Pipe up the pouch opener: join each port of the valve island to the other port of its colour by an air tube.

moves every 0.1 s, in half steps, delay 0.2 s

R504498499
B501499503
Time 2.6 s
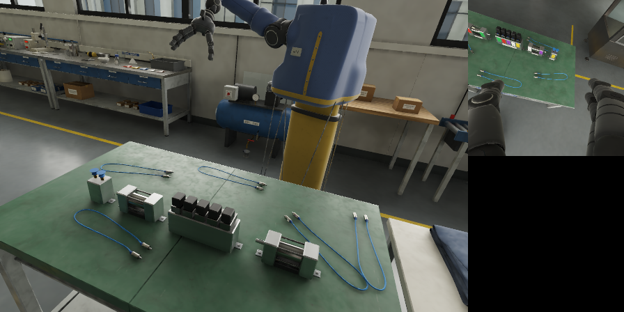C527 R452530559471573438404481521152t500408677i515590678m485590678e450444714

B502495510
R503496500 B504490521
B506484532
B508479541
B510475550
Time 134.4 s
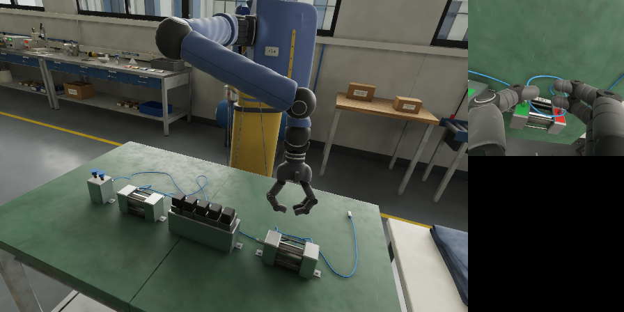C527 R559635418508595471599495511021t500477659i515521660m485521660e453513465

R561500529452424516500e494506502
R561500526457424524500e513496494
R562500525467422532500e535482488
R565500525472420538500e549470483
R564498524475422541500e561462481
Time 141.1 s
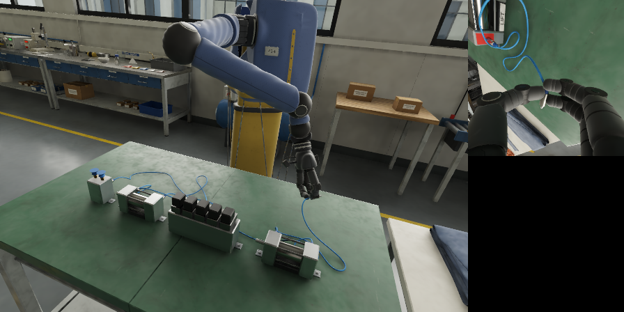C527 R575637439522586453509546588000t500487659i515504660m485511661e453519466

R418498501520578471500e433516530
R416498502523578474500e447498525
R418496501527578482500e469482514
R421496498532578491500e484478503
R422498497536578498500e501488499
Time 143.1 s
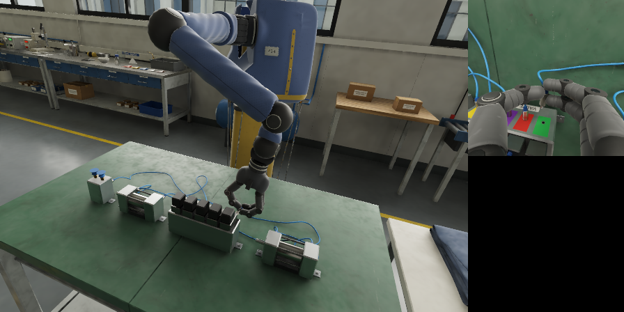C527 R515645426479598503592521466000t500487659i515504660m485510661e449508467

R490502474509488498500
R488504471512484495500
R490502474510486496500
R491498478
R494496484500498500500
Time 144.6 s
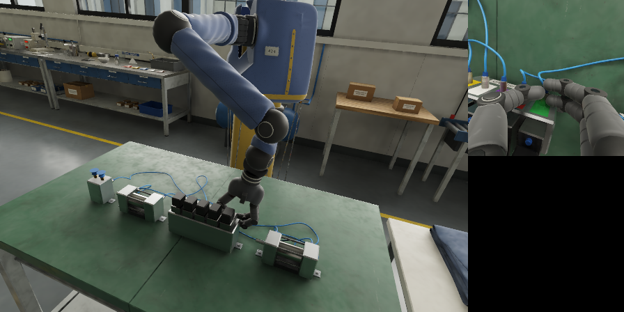C527 R510646414481598509595521479000t500487659i515504660m485510661e453509465

R498498494
R499498496
hold
hold
R500498497t500522484i500485488m500479487
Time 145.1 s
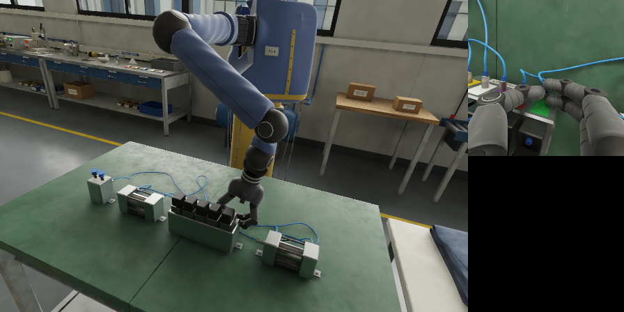C527 R510646414481598509595521479000t500487659i515504660m485510661e452509465

R501498501t500510492i500497494m500491493e507498496
Rt500496499i500511499m500505498
R500496500t500491501i500516500m500510499
Rt500490501i500516500m500512500
R501494504t500492501i500510501
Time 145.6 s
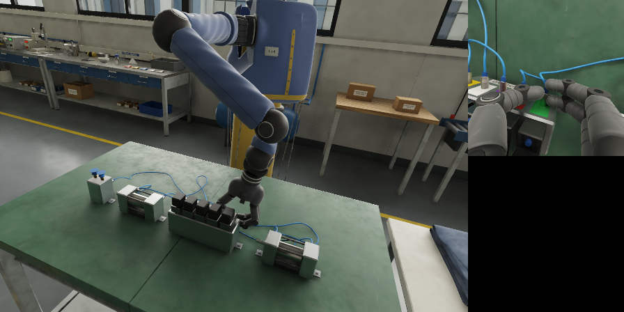C527 R510646414481598509595521478007t500483658i515512659m485514659e453508465

R502488506t500497499i500503500m500504500
R502480509t500500499m500500501
R502466520t500501500m500499500
R498456531
R499466523m500499500e499454501
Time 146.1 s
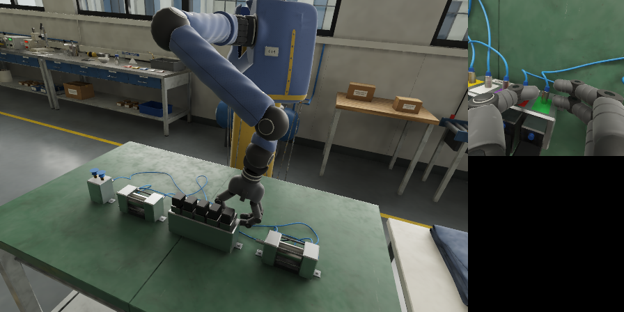C527 R510642415481598509595521478023t500477658i515521660m485522660e451506466

R501484510500500500500
hold
hold
hold
hold
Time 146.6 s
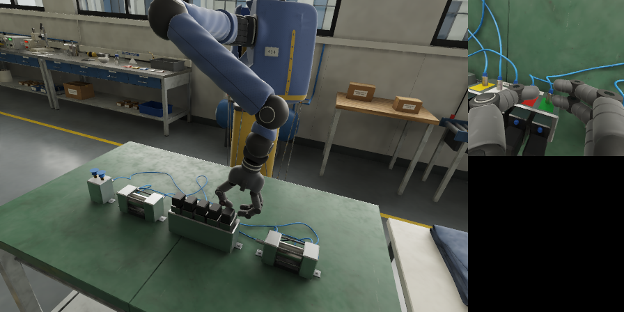C527 R510638418481598509595521478022t500477659i515521660m485521660e450499466

R493466541488498495500t500492500i500509500m500509500
R485436577476496491500t500485503i500517506m500517506
R477420598465498488500t500482511i500520515m500520515e370454570
R477422601461498489500t500484516i500514514
R480426601457498487500
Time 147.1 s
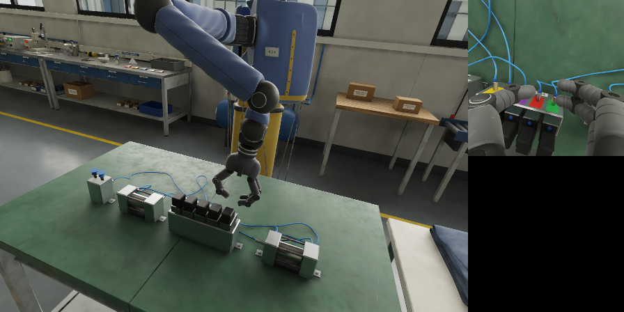C527 R505626433487599489597510477055t500462665i515539670m485539670e431492475

R481428599457496487500t500495506i500505504m500505504
R481428597460496488500e397492586
R482432594467498489500e414492578
R484442578475498493500t500499500i500501501
R488456559483498496500t500499500
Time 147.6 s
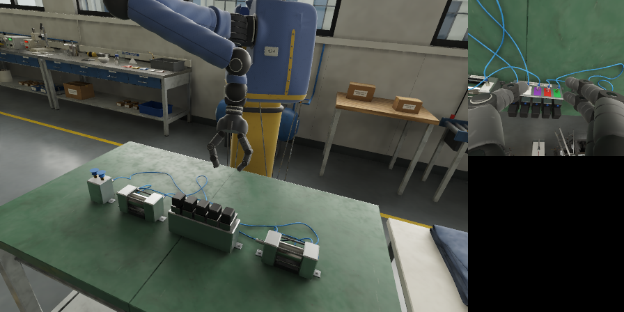C527 R500609454499590457598492479069t500454675i515545676m485546677e403487496

R495474534492500499500
hold
R503498503500500500500
hold
hold
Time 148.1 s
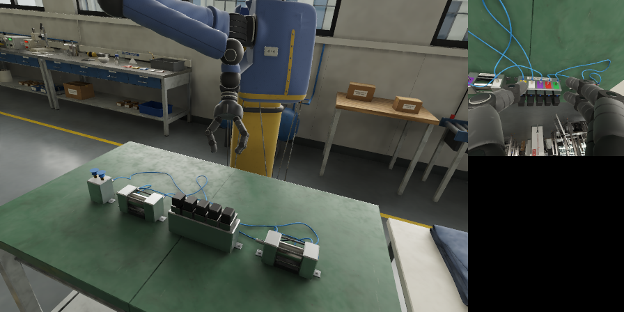C527 R498603462501587450597488481070t500453675i515546677m485546677e398487501

hold
hold
hold
hold
hold
hold
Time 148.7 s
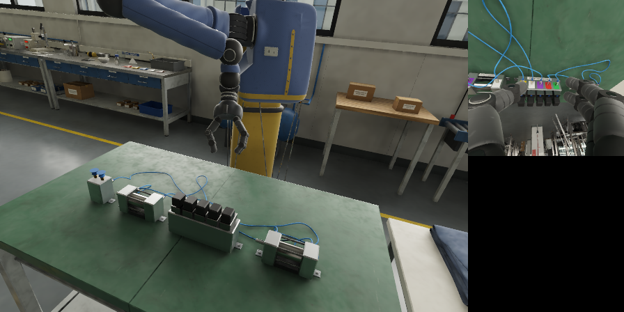C527 R498603462501587450597488481070t500453675i515546677m485546677e397487501

hold
hold
hold
hold
hold
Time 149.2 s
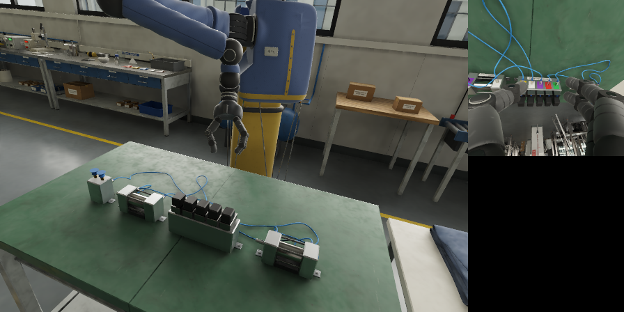C527 R498603462501587450597488481070t500453675i515546677m485546677e397487501

hold
hold
hold
hold
hold
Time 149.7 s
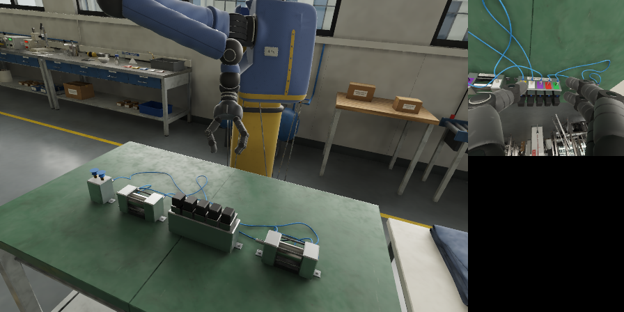C527 R498603462501587450597488481070t500453675i515546677m485546677e397487501

done
